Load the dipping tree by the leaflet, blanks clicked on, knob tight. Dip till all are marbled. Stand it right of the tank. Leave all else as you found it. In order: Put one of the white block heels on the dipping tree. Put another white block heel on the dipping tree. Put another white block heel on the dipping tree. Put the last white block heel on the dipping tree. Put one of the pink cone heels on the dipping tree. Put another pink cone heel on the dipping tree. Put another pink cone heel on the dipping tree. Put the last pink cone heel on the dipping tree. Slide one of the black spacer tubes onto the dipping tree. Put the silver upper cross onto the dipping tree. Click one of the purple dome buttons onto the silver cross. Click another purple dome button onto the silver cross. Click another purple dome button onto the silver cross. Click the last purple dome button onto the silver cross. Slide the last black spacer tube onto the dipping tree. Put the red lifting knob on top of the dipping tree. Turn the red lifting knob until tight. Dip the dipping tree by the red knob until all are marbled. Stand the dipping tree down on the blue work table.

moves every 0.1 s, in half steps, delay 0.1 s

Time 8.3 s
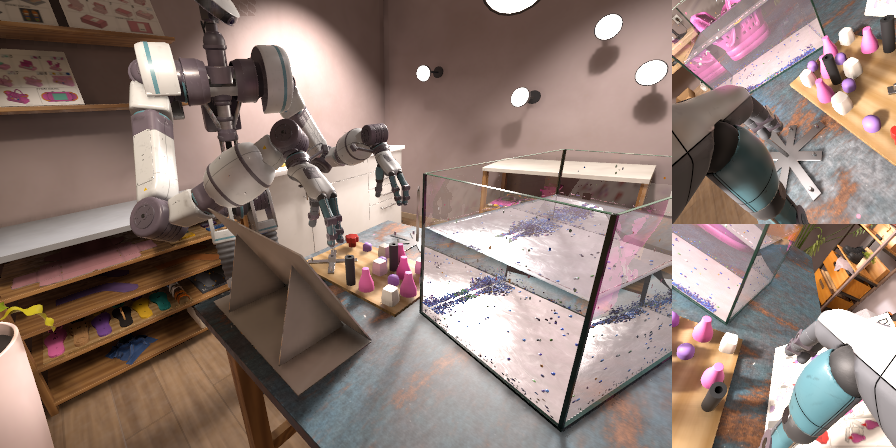C520 R487571433499600500546501411119t521486652i530630654m506630655e370564456 L546578527500600500453500589119t521513652i530370654m506370654e483554646

hold
R493472496e500488484 L497474495t500497501i500503501m500504500
R484432489e498460446 L495432486t500493501i500507501m500507500
R467406478e491450435 L493406467500498500500t500490501i500510501m500510500
R449412467e481460449 L487410449500496500500t500489500i500510500m500511500
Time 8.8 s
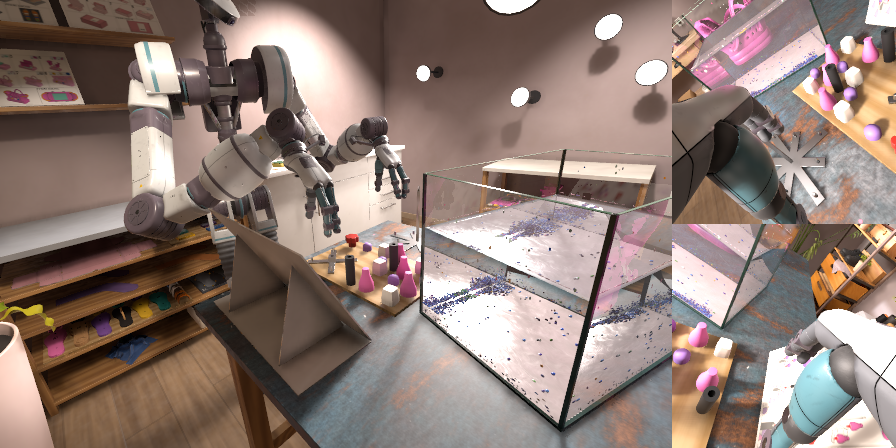C520 R483559431500600500546500411119t521486652i530630654m506630655e369557448 L545566524500600500453500588109t522507653i530378655m506377654e491553643

R434428459e466474464 L482424431502496501500t500490500i500510500m500511500
R426436453e453476466 L477436417500496500500t500490500i500510500m500511500
R418446453e441478472 L475452408500494500500t500489500i500511500m500511500
R413454453e434482476 L473468401500494500500t500488500i500510500m500511500
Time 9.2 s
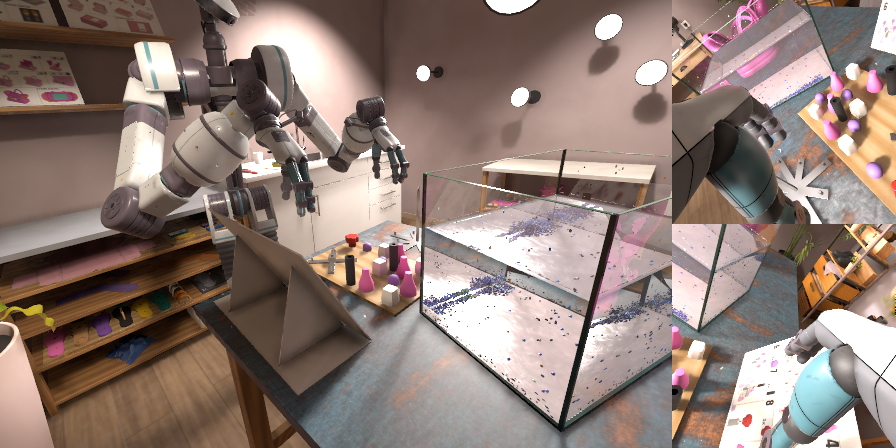C520 R468545421500600500546500411119t521486652i530630654m506630655e359552441 L541553507500600500450500586083t522494653i530391655m506391654e509553628

R406462456e424484481 L472482399500494500500t500488500i500510500m500511500
R404470457 L470496396499494502500t500489500i500510500m500511500
R401474460 L472506397498494501500t500490500i500511500m500511500
R397480466 L472520399498496499500t500491500i500505500m500505500
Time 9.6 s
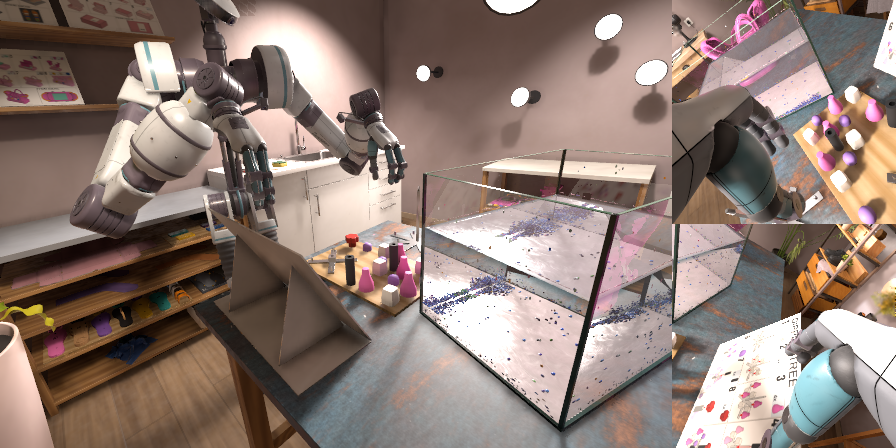C520 R448538412500600500546500411119t521486652i530630654m506630655e342549438 L535551485500600501445499584056t522480653i530404655m506405655e521555606

R396484471 L473534403498496499500t500498500i500505500m500505500
R394488477 L473544408498496499500t500498500i500503500
R393494481e391482518 L476558415498494499500t500497499i500505499
R392498487 L478570421t501481496i500514497m500506498
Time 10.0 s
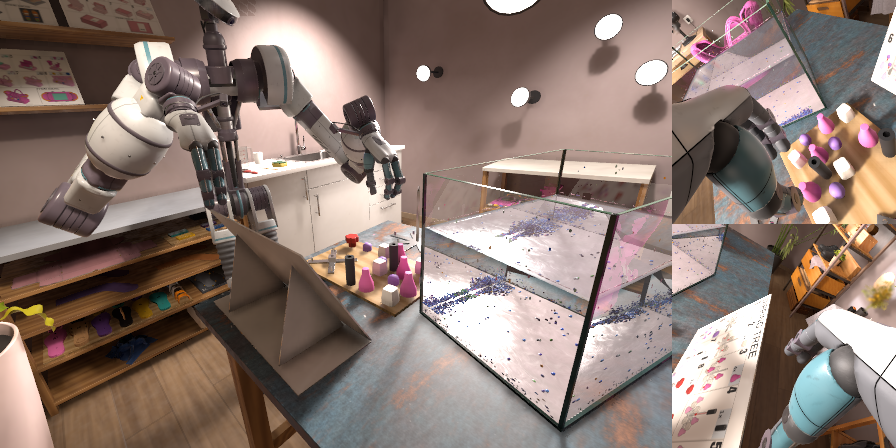C520 R425535407500600500546500411119t521486652i530630654m506630655e320547441 L529560466500600501442499582046t522476653i530409655m506409654e520561588

R392502491 L479582432498496499500t500499500i500501500m500501500
R393506498 L484590446498496499500t500492499i500505499m500503499
R394510502e387482558 L488596459t499509502i500493501m500497501
R396516509e395490573 L493596473498498499500
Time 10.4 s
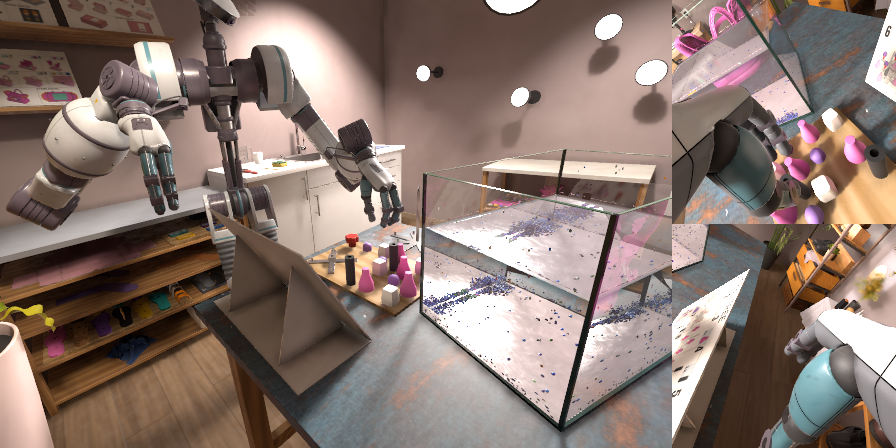C520 R403537406500600500546500411119t521486652i530630654m506630655e295542451 L526579453500600501440499580034t522468652i530415654m506412654e512567581

R401522512e400488578 L494588484
R409526513 L498574493
R415528514e415484583 L499556498
R422536514e452524601 L500530500
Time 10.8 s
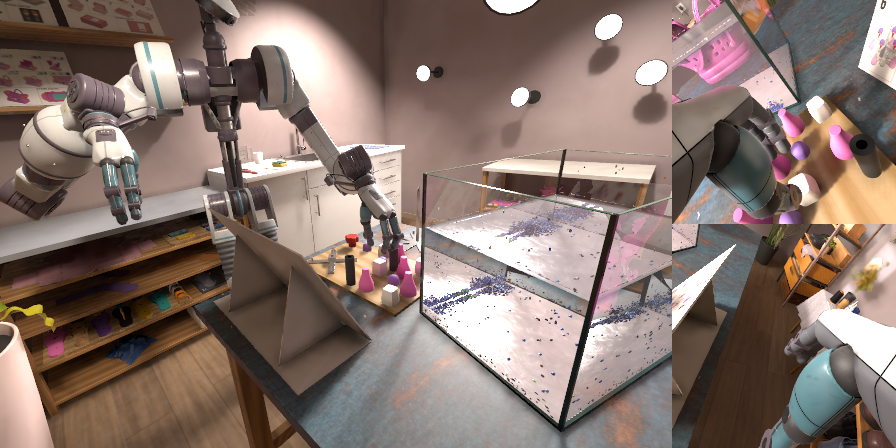C520 R383541409500600500546500411119t521486652i530630654m506630655e275539468 L525594450500600500440500580044t521474653i530410654m506410654e507570583

R425548515e491564618 L501512502
R438560514e500564614
R456568511e493538595
R476552506
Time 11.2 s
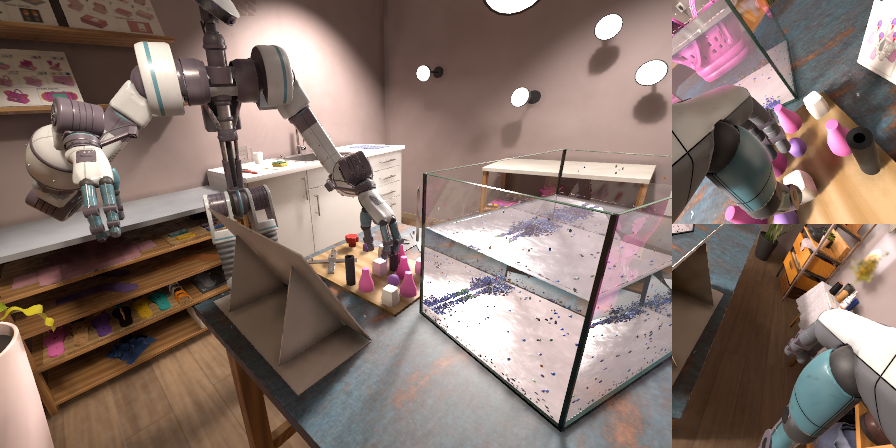C520 R370553412500600501546501411119t521486652i530630654m506630655e273550492 L525596451500600500440500580044t521474653i530410654m506410654e506570583

R491524502
hold
hold
hold
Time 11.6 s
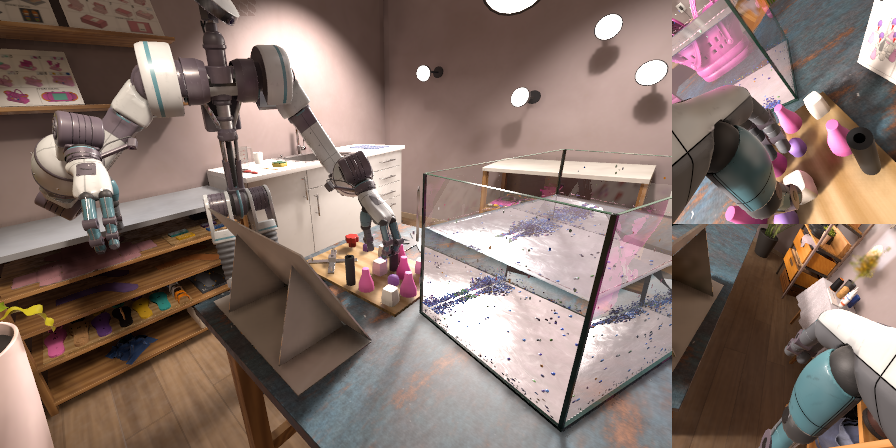C520 R368556412500600501546501411119t521486652i530630654m506630655e272551495 L525596451500600500440500580044t521474653i530410654m506410654e506570583

hold
L500532506
L501562511500498500500t500497500m500502500
L501560511t500494500i500504500m500505500
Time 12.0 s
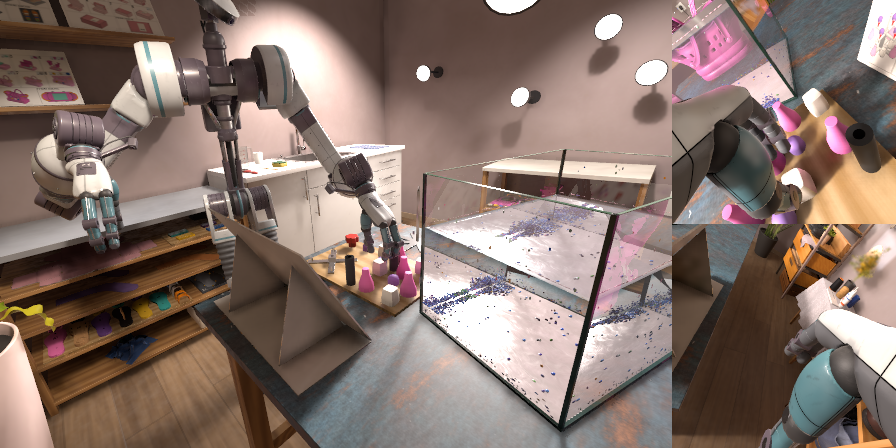C520 R368556412499600501546501411119t521486652i530630654m506630655e272551495 L525602452500600500440500580044t521474653i530410654m506410654e504571586

L501530502
L501510498500500500500t500495500m500505500
Lt500496500i500504500m500505500
Lt500496500m500505500
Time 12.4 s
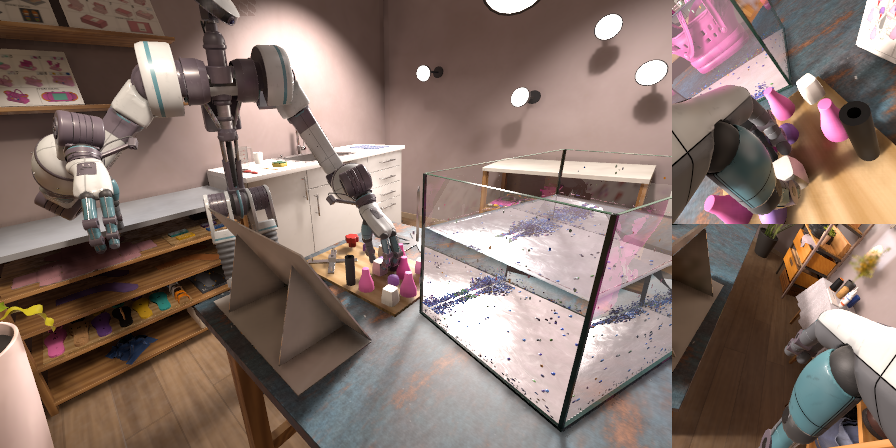C520 R368556412499600501546501411119t521486652i530630654m506630655e272551495 L525606452500600500439500580032t521467653i530415654m506416654e503571586

Lt500496500i500504500m500505500
Lt500501500i500504500m500499500
Lm500499500
Lt501490498i500504499m500504499
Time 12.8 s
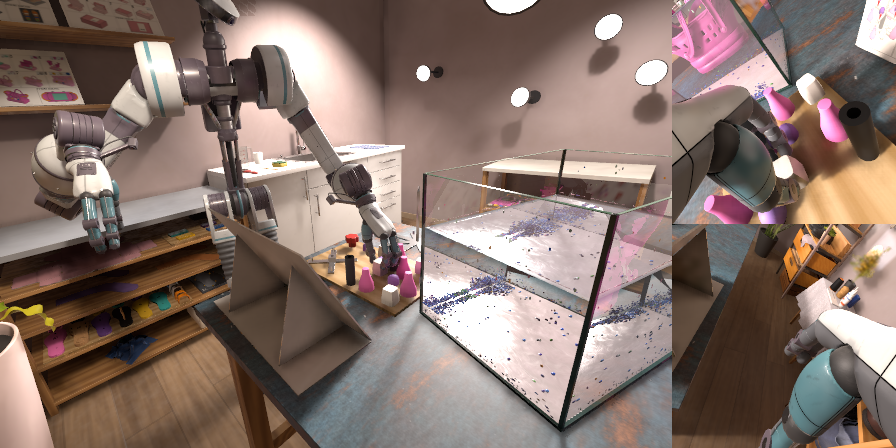C520 R368556412499600501546501411119t521486652i530630654m506630655e272551495 L525606452500600500439500580030t521468654i530418655m506417655e503571586

Lt502479495i500508498m500508498
Lt502482496i500507498m500506498
L498494501t501483496i500509498m500506498
L490462508t501482495i500510497
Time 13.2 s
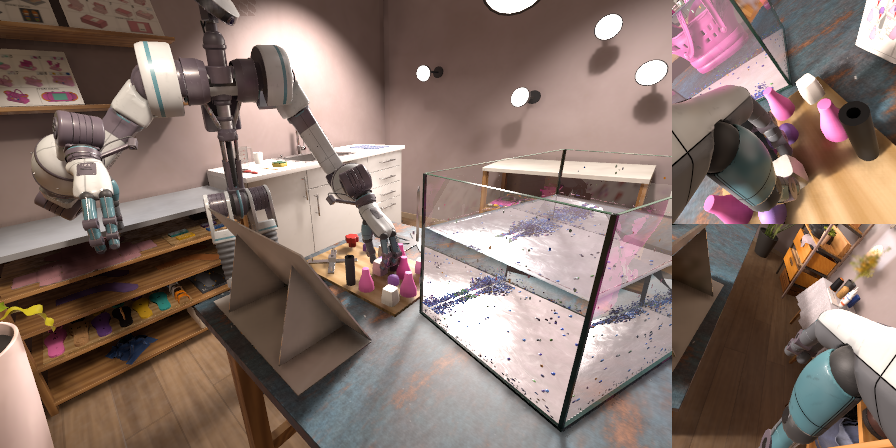C520 R368556412499600501546501411119t521486652i530630654m506630655e272551495 L525605452500600500439500580026t522465653i530418654m506419655e503571586

L479430517500498500500
L462428539500496500500t501481494m501507497
L453450564500494500500t502479493i499512496m501508497
L472472588502494501500t502477493i499514496m501509497
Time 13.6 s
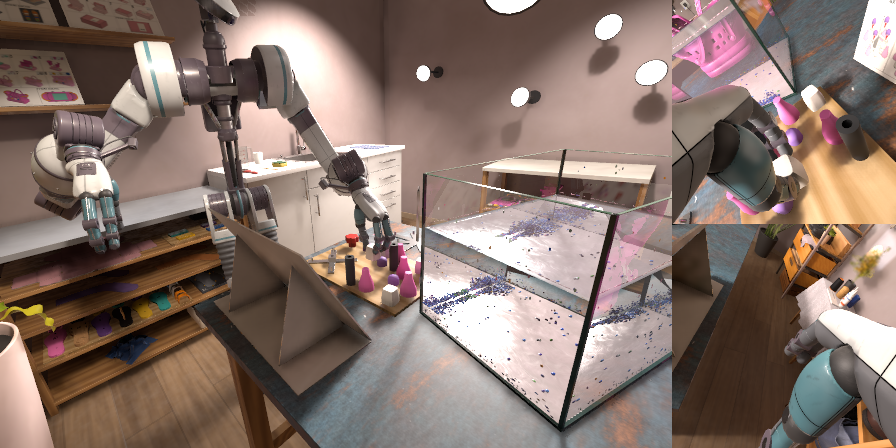C520 R368556412499600501546501411119t521486652i530630654m506630655e272551495 L518593460500600499437500578026t522464653i530418654m506418655e502571592

L502484598502494501500t502476492i499515495m500510496
L532494596
L552502591502496501500
L564504586502496501500e520452593
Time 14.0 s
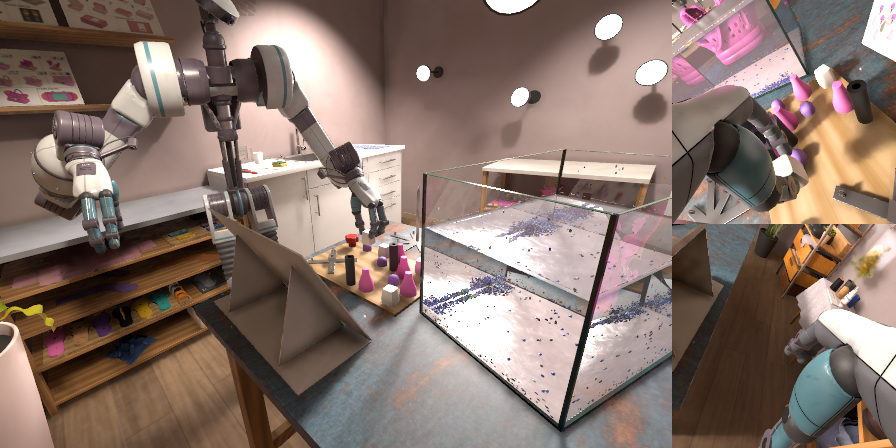C520 R368556413500600501546501411119t521486652i530630654m506630655e272551495 L523591480500600500435500576025t522464653i529418654m505419654e503565612

L567508581e519450588
L573508576500496500500e515450581
L576512573
L576516571501496498500
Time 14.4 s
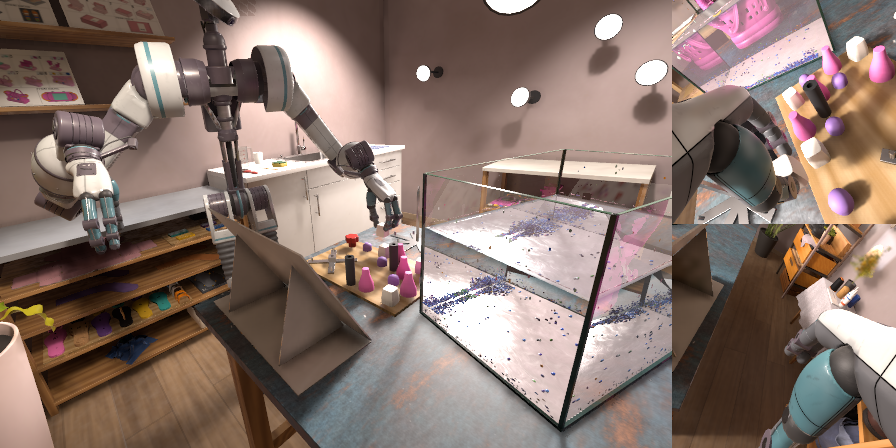C520 R368556412500600501546501411119t521486652i530630654m506630655e272551495 L538592496499600500433500574025t522464653i529418654m505419654e506555629

L573524568
L553534550
L531538529
L511528511
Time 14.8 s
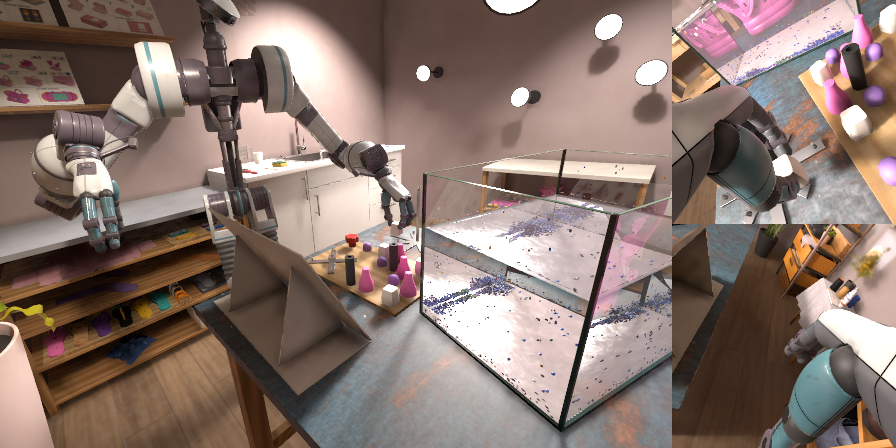C520 R368556413500600501546501411119t521486652i530630654m506630655e272551495 L550599507500600500432500574025t522464653i529418654m505419654e505549638

Lt500482495i500511497m501507498
Lt500484496i500510498
L500500500500498500500
hold
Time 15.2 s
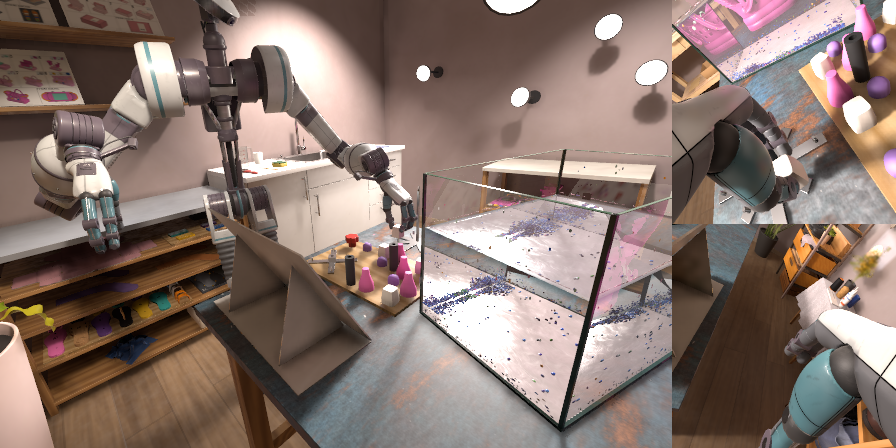C520 R368556412499600501546501411119t521486652i530630654m506630655e272551494 L550600507500600500432500573026t521464653i529418654m506418655e504549639

hold
L500508500
L502514501
L504518501
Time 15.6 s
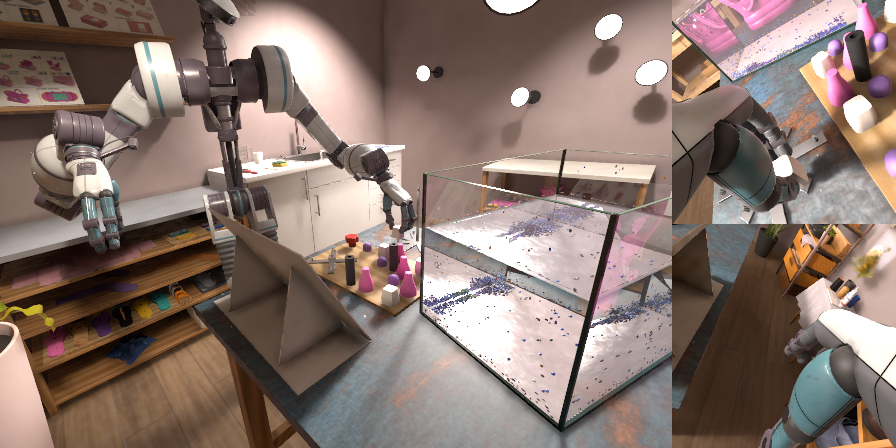C520 R368556412499600501546501411119t521486652i530630654m506630655e272551494 L550602507500600500432500573026t521465653i529418654m506419655e504550638

L504514499
L502514501
L500514500
hold
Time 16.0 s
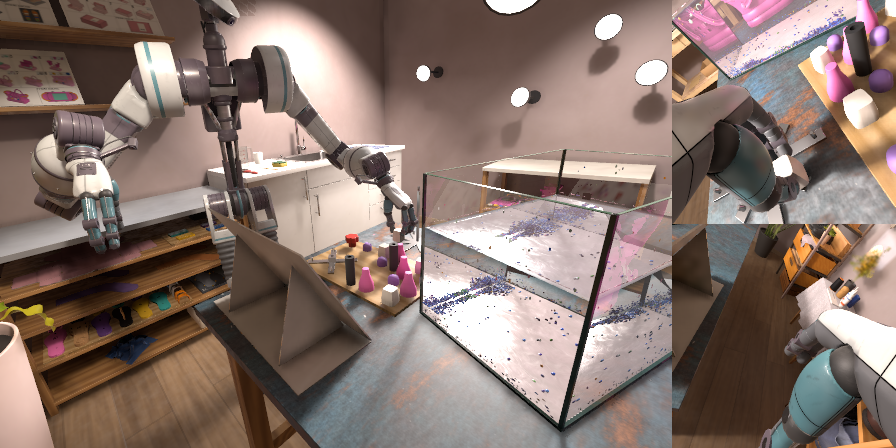C520 R368556412499600501546501411119t521486652i530630654m506630655e272551494 L551605507500600500432500573026t521465653i529418654m506419655e503550638

hold
hold
L500514500t502474491i500516495m500510496
L500528500t503467488i500520493m500513495
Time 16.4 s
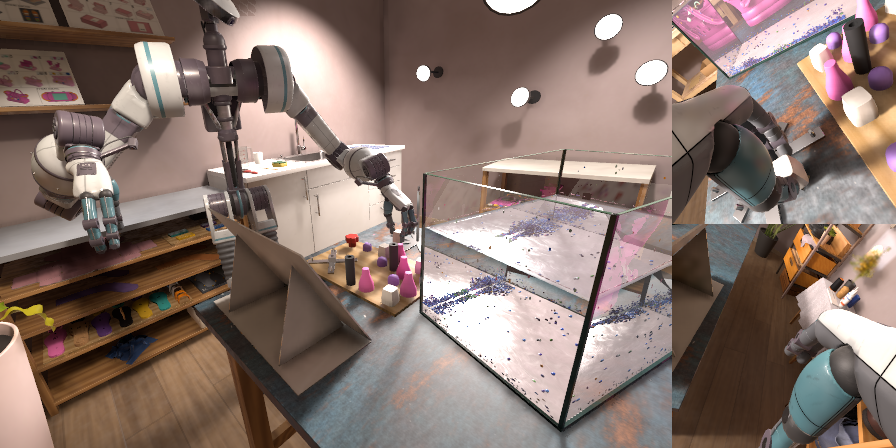C520 R368556412499600501546501411119t521486652i530630654m506630655e272551494 L551606507500600500432500573025t521465653i530419654m506419655e502551638

L500536500t503466487i500520493
L499546502t505461484i499523492m501513495
L501546502t506456481i499525490m501515494
L501546502t507452479i499528489m501516494
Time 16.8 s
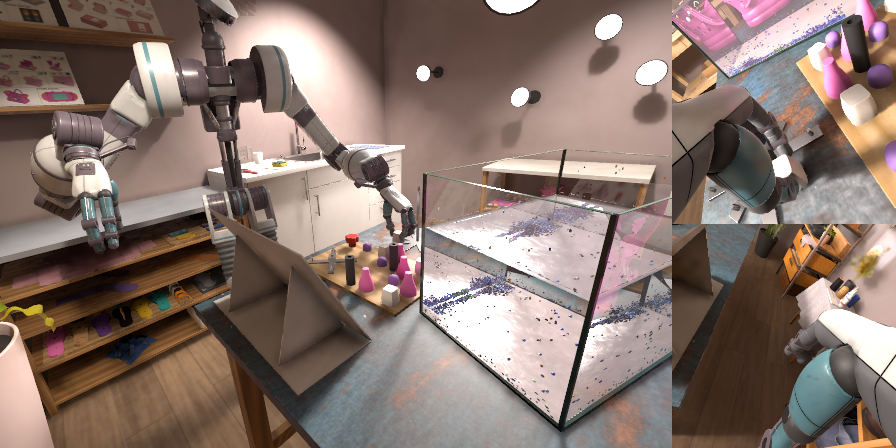C520 R367556413500600501546501411119t521486652i530630654m506630655e272551495 L550607507501600499432501573024t521464652i529420654m505420654e501552637

hold
hold
L503514503t507455480i501527490m501515494
L503488503t506461484i501523492m501513495
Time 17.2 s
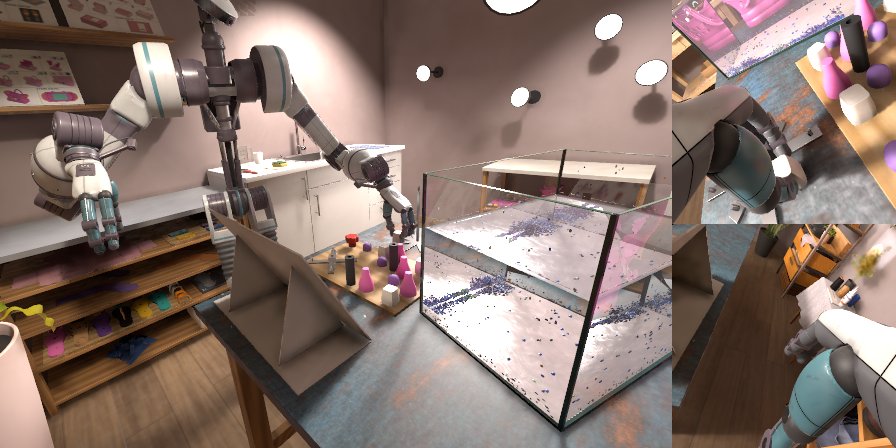C520 R367557413500600501546501411119t521486652i530630654m506630655e272551495 L550607507500600500432500573024t521464652i529419654m505419654e502551638

L502484501t505465487i501521493m501512496
Lt504468488i500518494m501511496
Lt503470490i500517495m501510497
Lt503471490i499516495
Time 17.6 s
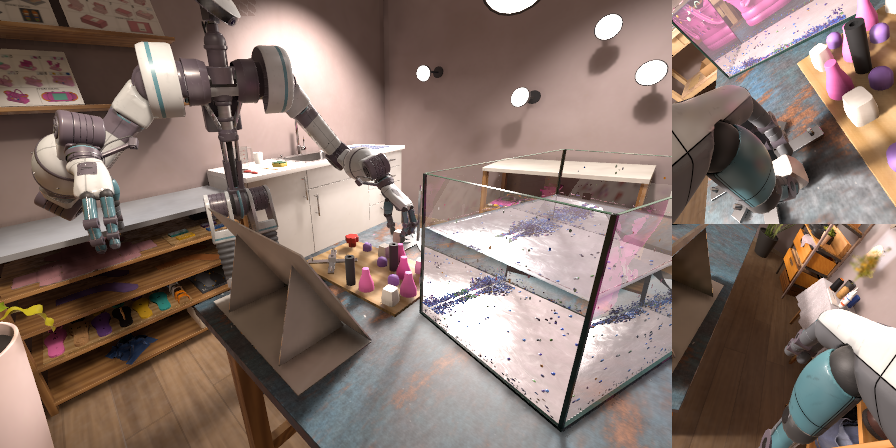C520 R368556412499600501546501411119t521486652i530630654m506630655e272551494 L551605507500600500432500573025t521464653i530419654m505419655e502551638

Lt503472491m501510496
Lt503474491i499516495
L500500500t502482495i500510497m501507497
L499504502t500496499i500502500m500501500
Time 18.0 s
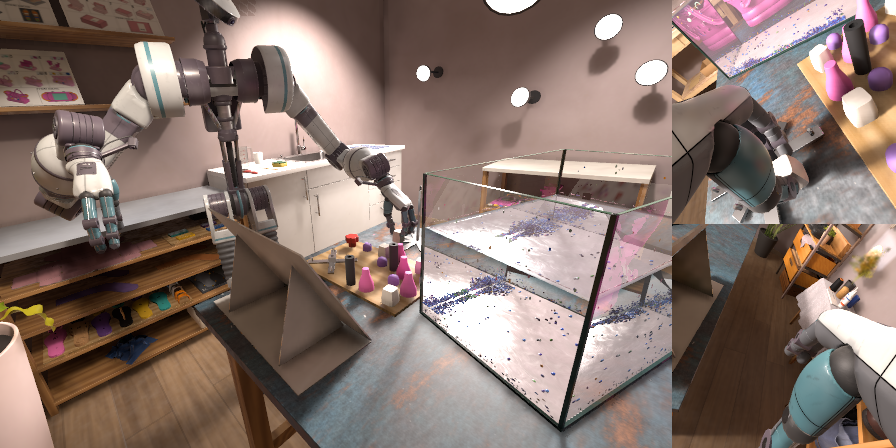C520 R369556412499600501546501411119t521486652i530630654m506630655e272551494 L551605507500600500432500573025t522464653i530419654m506419655e502551638

L499508502t499500500i500499500m500499500
Lt500500499
L500502500i500499500m500499500
Lt500500499i500499500m500499500
Lt500503500i500496500m500496500
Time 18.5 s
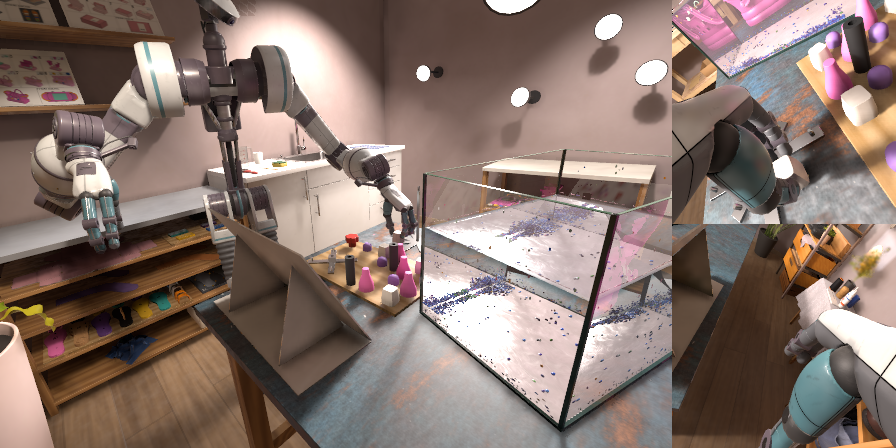C520 R368556412499600501546501411119t521486652i530630654m506630655e272551494 L550606507500600500432500573030t521467652i530417654m505417655e502551638

Lt500508501i500492500m500493500
L501490496t500505501i500496500m500497500
L502454486t500505500i500495500m500496499
L505426466500498500500t500502500m500498500
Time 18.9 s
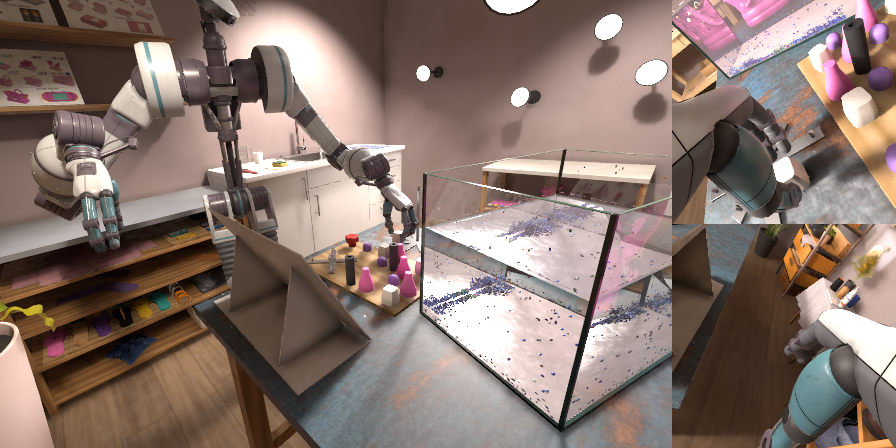C520 R368556412499600501546501411119t521486652i530630654m506630655e272551494 L551602506500600500432500573041t521473653i530411655m505412655e504551637

L507430436500494500500i500499500e548510437
L508452409502490501500
L513468394502490501500
L512480387500490500500
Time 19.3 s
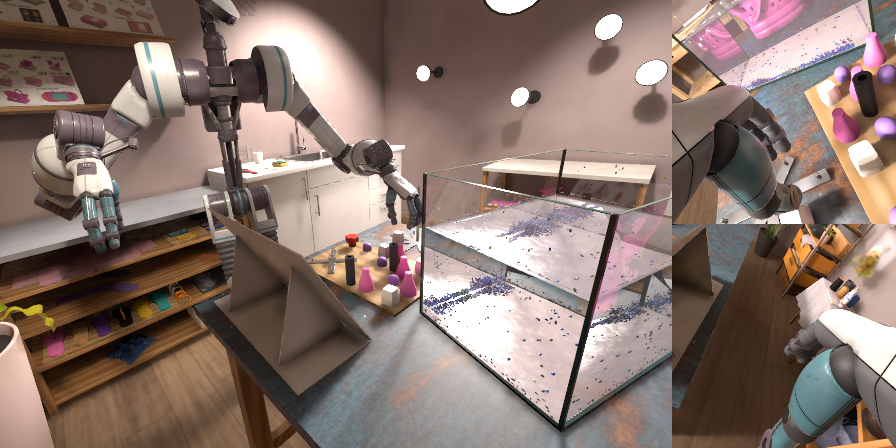C520 R368556412499600501546501411119t521486652i530630654m506630655e272551494 L553591489500600501427500569044t521475653i530410654m505410655e513556619

L512490387500490500500
L510496389500492500500
L510502389498492499500
L511514393498490499500
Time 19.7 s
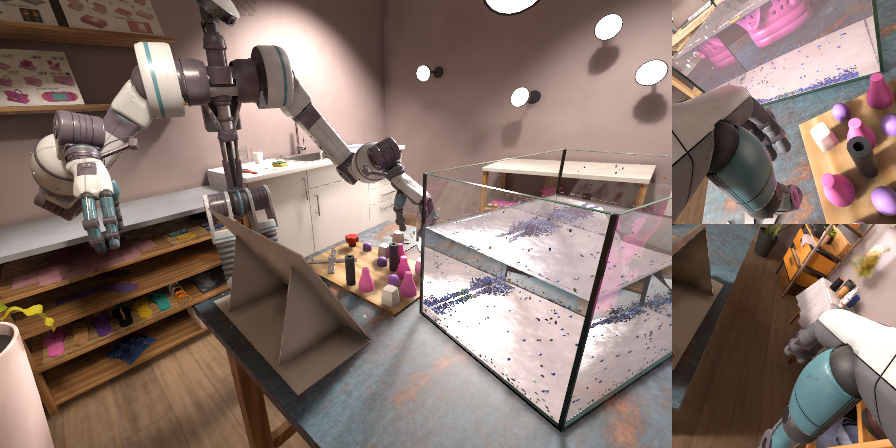C520 R368556412499600501546501411119t521486652i530630654m506630655e272551494 L555590465499600501423499564044t521475653i530410654m505410655e516563592

L510534403498490499500
L507540421498492499500
L503528457
hold
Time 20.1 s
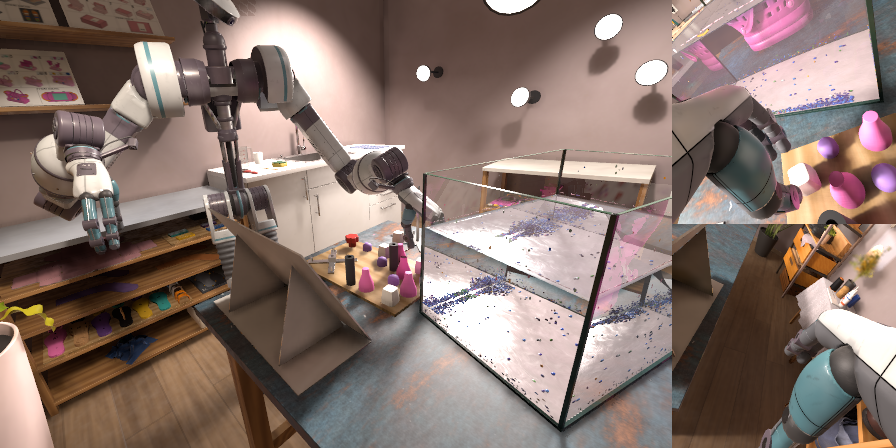C520 R368556412499600501546501411119t521486652i530630654m506630655e272551494 L557596448499600501419499559044t521474653i530410654m505410655e513566575

hold
hold
hold
hold
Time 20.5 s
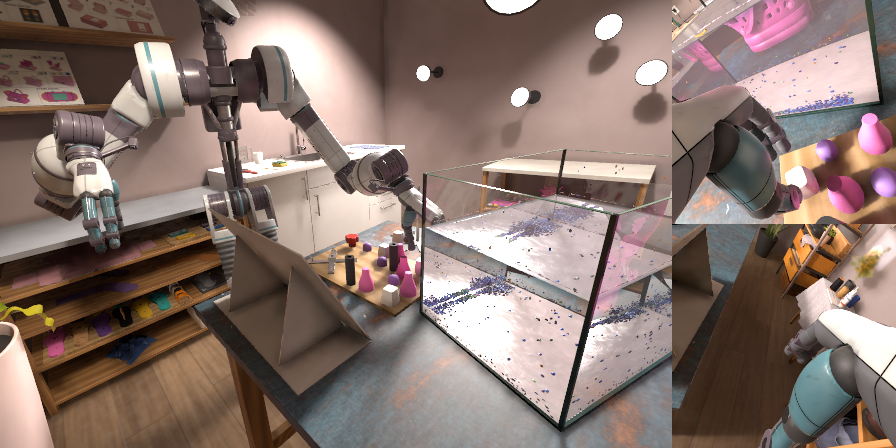C520 R368556413499600501546501411119t521486652i530630654m506630655e272551494 L557596449499600500419500559044t521474653i530410654m505410655e513567575

L500502500
L500502500
hold
hold
L500532500501502498500
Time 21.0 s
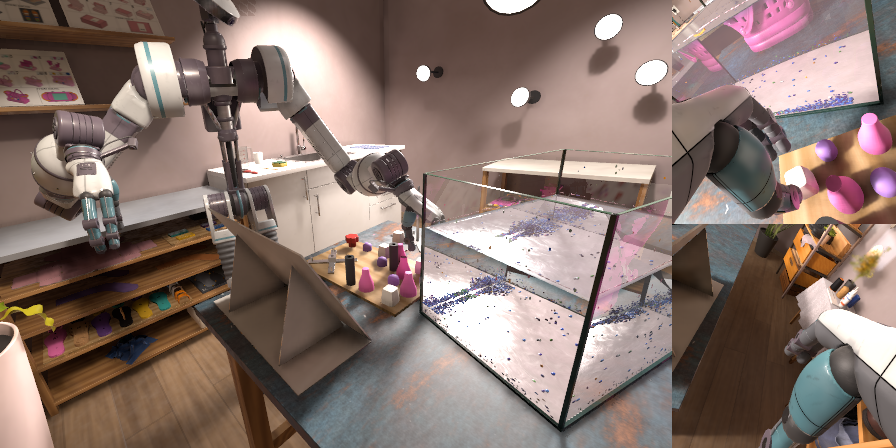C520 R368556412499600501546501411119t521486652i530630654m506630655e272551494 L557596449499600500419500559044t521474653i530410654m505410655e513567575

L500558500501504498500t500498500i500501500m500503499
L498556501t500495500i500505500m500506499
L500528500t500495500m500506500
L502512501t500495500i500505500m500505500
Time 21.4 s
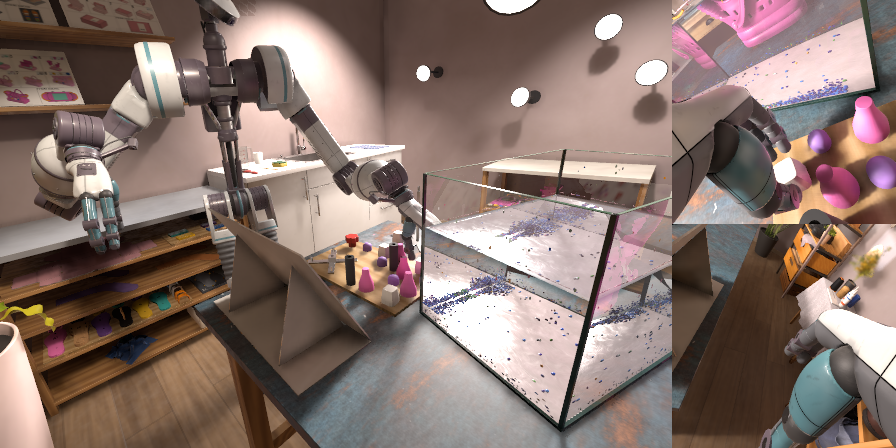C520 R368556412499600501546501411119t521486652i530630654m506630655e272551494 L557605449500600500421500561038t521472653i530412655m505414654e511568577

Lt500496500i500505500m500504500
L500500500t500496500i500505500m500505500
Lt500496500i500505500m500505500
Lt500499500i500501500m501500500
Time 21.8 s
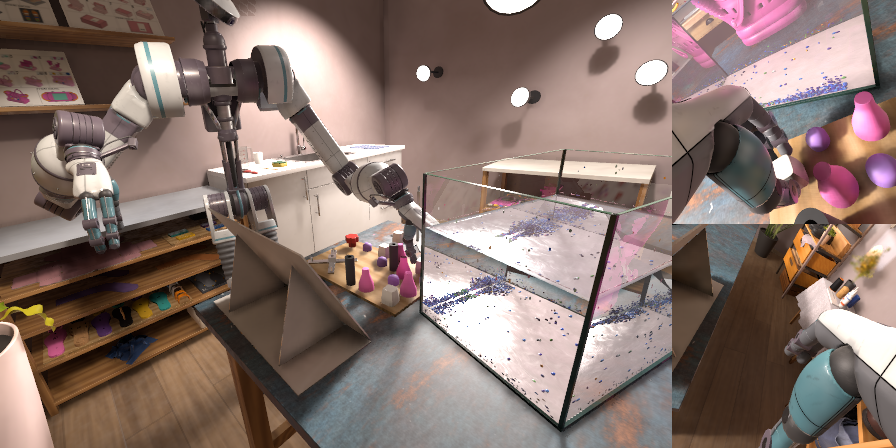C520 R368556412499600501546501411119t521486652i530630654m506630655e272551494 L557606449500600500421500561029t522468653i530418655m505419655e510568577

Lt501490498i500505499m501502499
Lt502480495i499511497m500505498
Lt502474492i499516495m500508497
hold
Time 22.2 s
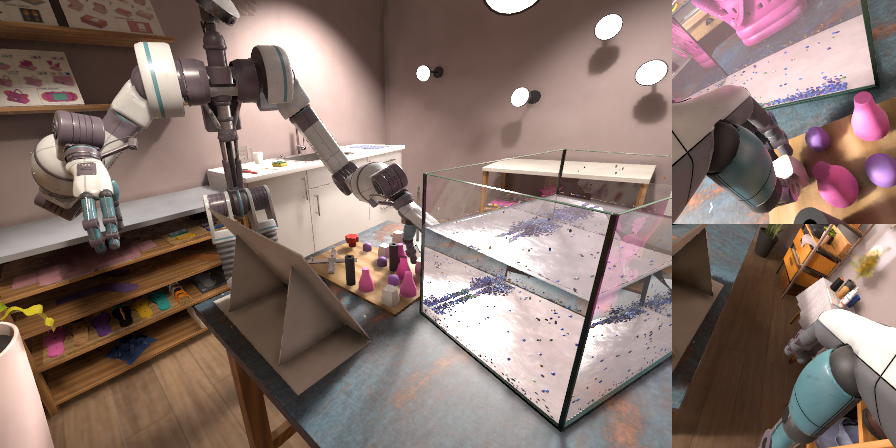C520 R368556412499600501546501411119t521486652i530630654m506630655e272551494 L557606449500600500421500561026t522466653i530419655m506419655e510568577

L501494502t502475492i500518494m501510496e507494504
L506466516500496500500e513490512
L511438536500490500500e515488521
L517444565500484500500
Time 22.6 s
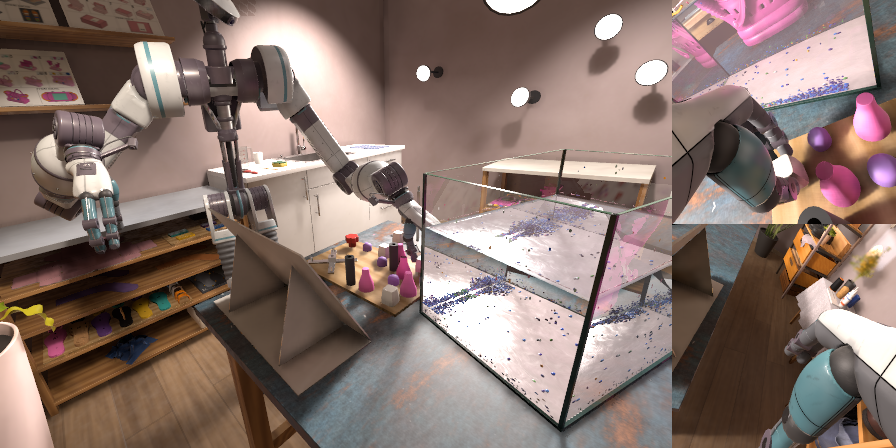C520 R368556412499600501546501411119t521486652i530630654m506630655e272551494 L558601451501600500419501559025t522465653i530419654m506419654e512567579

L524466587500478500500
L527486599502476501500
L528494601502476501500
L528502601502474501500
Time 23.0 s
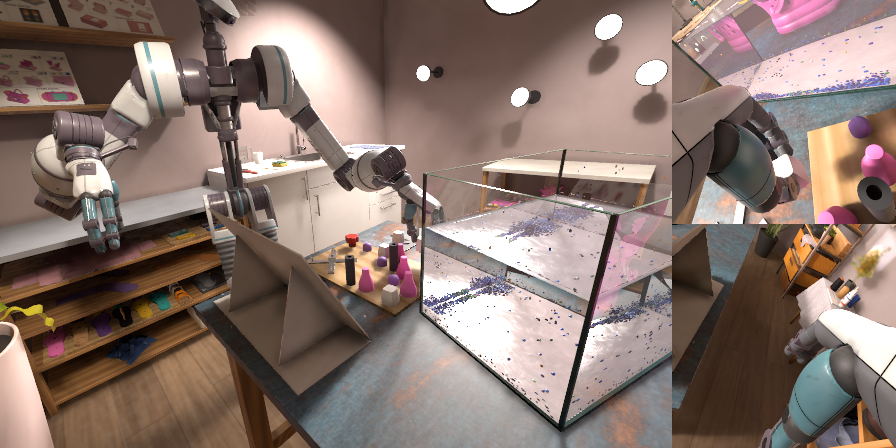C520 R368556413500600501546501411119t521486652i530630654m506630655e272551495 L562595469501600500411501546025t522465653i530419654m506419654e511566593

L527512597502476501500
L521526574502480501500
L514536547502486501500e483500533
L505526520
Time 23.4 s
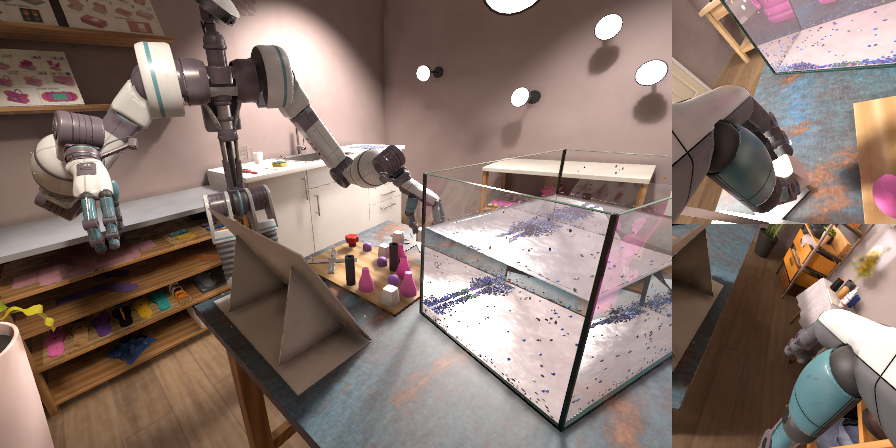C520 R368556413500600501546501411119t521486652i530630654m506630655e272551495 L568598487500600500405500531025t522465653i530419654m506419654e506566604

L503510505
hold
hold
hold
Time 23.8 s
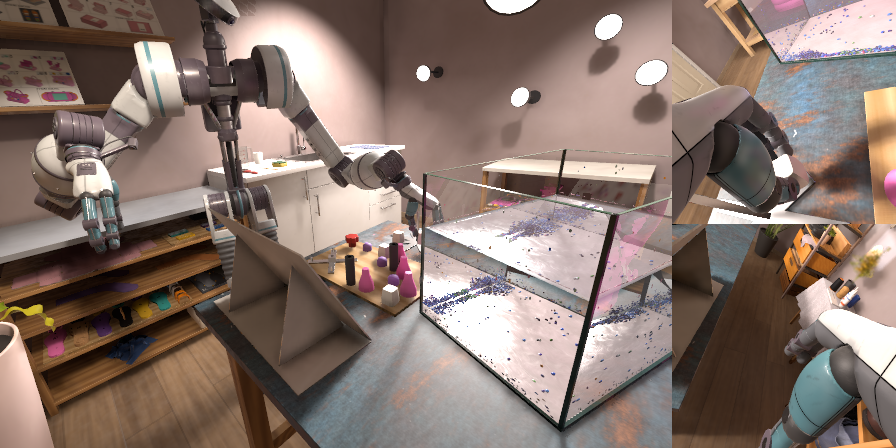C520 R368556412499600501546501411119t521486652i530630654m506630655e272551495 L568600489500600500405500530025t522465653i530419654m506419654e506566605

hold
hold
L500498500
hold
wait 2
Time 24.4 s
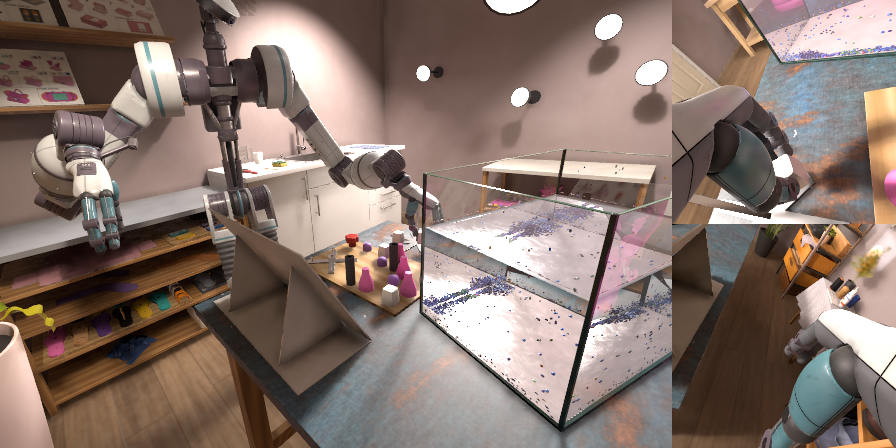C520 R368556412499600501546501411119t521486652i530630654m506630655e272551495 L568600489500600501405500530025t522465653i530419654m506419654e506566605

L496506499
L492514498
L496518501
L501514502
L504512501
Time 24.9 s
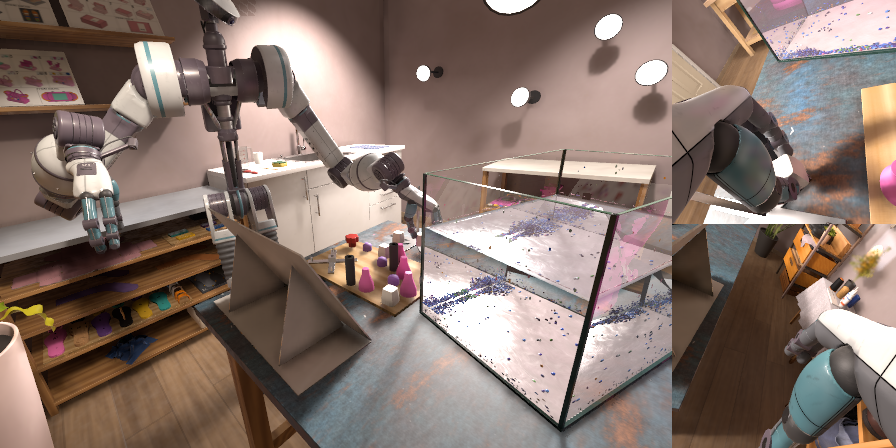C520 R368556412499600501546501411119t521486652i530630654m506630655e272551495 L567603489500600501405500530025t522465653i530419654m506419654e505566605

L500512500
L498510499
L498504499
hold
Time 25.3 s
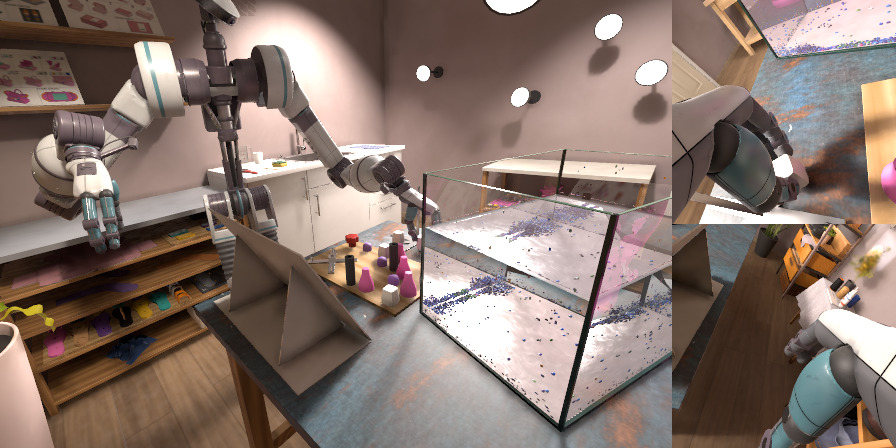C520 R368556412499600501546501411119t521486652i530630654m506630655e272551495 L567605489500600501405500530025t522465653i530419654m506419654e504567605

hold
L498514499t505463486i499525491m500514495
L498528499t506454479i499531487m500518493
L500536500t506453479i499532487
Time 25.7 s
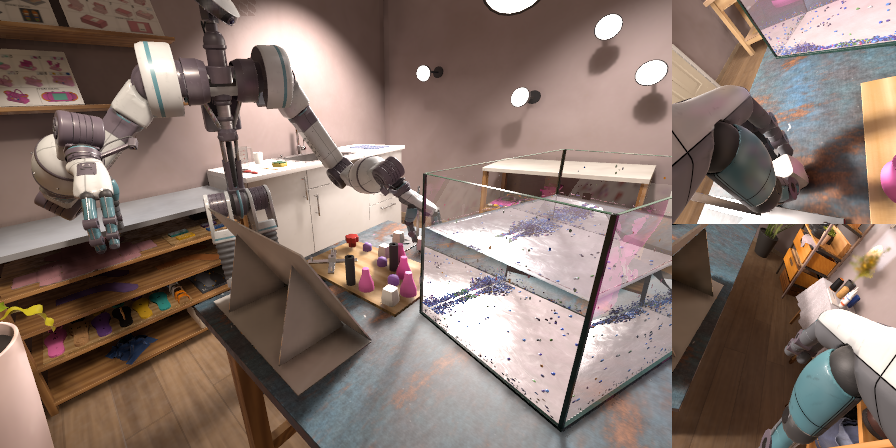C520 R368556412499600501546501411119t521486652i530630654m506630655e272551495 L568607489501600500405500530025t521465653i530420654m505420654e504567605

L500540500t507452478
L498542499t506452478
hold
hold
